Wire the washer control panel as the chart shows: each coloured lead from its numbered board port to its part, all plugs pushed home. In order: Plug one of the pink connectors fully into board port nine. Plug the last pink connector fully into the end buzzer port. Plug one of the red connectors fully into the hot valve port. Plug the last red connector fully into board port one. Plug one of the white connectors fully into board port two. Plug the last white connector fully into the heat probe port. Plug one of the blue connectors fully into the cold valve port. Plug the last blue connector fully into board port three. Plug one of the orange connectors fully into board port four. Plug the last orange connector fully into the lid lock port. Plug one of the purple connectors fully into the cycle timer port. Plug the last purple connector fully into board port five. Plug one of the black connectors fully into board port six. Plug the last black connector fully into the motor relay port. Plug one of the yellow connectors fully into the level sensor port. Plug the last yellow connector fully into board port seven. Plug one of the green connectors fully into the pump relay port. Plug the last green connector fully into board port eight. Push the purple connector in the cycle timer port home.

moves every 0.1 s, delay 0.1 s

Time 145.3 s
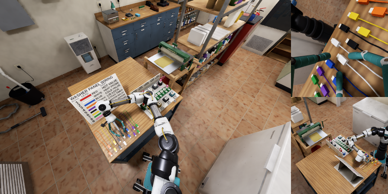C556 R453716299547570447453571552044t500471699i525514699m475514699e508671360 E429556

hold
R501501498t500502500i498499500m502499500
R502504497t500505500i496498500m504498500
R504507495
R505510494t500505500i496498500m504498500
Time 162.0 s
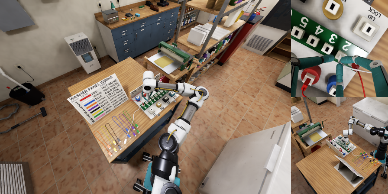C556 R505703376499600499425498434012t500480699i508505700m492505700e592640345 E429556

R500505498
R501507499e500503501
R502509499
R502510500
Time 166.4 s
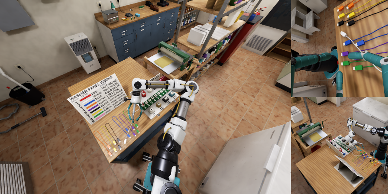C556 R478690319489572431506569572044t500472699i525514699m475514699e576636354 E429556

hold
hold
hold
B500502500
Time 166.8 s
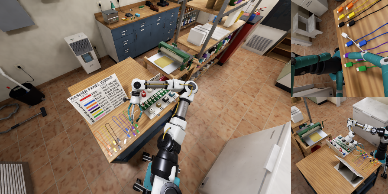C556 R477690318490570430511571570044t500472699i525514699m475514699e576636354 E429556

B502510500
R500499498 B506524500
B510539500
B513549501
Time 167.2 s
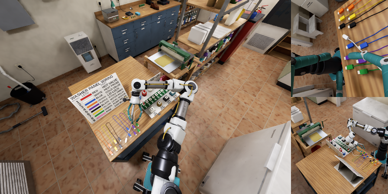C557 R476690315489570429510572569044t500472699i525514699m475514699e575636352 E429556

B512549501
R500498496501500500500 B510539501
R502500502 B506522500
hold
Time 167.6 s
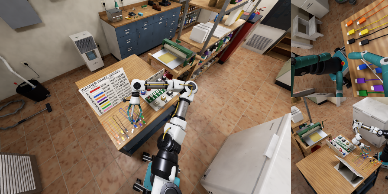C556 R478689318490571431511570571044t500472699i525514699m475514699e577636358 E429556

hold
hold
hold
hold
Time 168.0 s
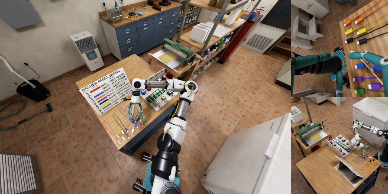C556 R478690319489570430510571570044t500472699i525514699m475514699e576636354 E429556

hold
hold
hold
hold
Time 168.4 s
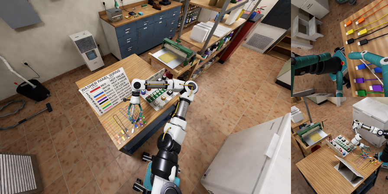C556 R477690318490571430511571570044t500472699i525514699m475514699e576636354 E429556

hold
R499510497
R497521494
R495534490
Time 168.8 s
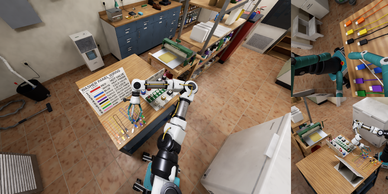C556 R477691318489571430510571570044t500472699i525514699m475514699e576636354 E429556

R494542489
R494546488
R494547488
R494542489
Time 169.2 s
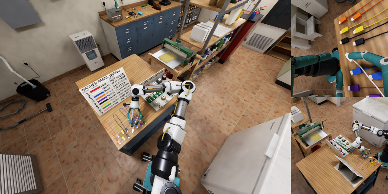C556 R475705315490570430511571570044t500472699i525514699m475514699e573638356 E429556

R495535491
R497522494
hold
R500503498
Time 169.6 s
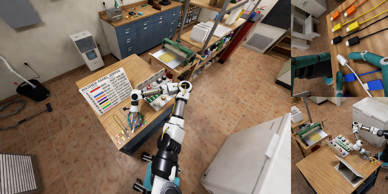C556 R474716312490570430510571570044t500472699i525514699m475514699e570640358 E429556

hold
hold
hold
R500500491t500505500i496498500m504497500
R500502484
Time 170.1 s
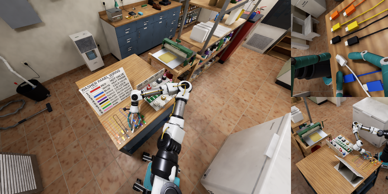C556 R474716312490571430511571570044t500472699i524514699m476514699e570640358 E429556

R500506480t500505500i496498500m504498500
R500510483t500504500i496498500m504498500
R500511491t500504499i495497499m506497499
R501510499t500501500i499499500m501499500
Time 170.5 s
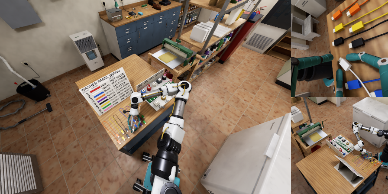C556 R473719307490571430510571570031t500479699i519511699m481511699e569641358 E429556

R502507506t500504499i496497499m504498499
R502504509t500499501i500500501m499501501
R502501507
Ri502503501
